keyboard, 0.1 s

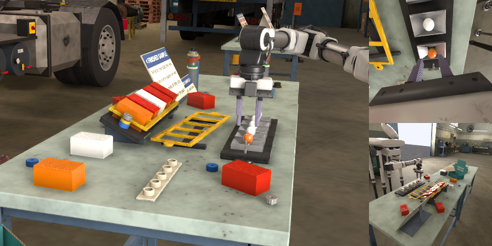R 187 334 1326, 0 100 0, 99 0 -12, 37. Base. Camera 427, 1 25 97, 100 -4 0

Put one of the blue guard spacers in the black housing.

B 17 4 0.0
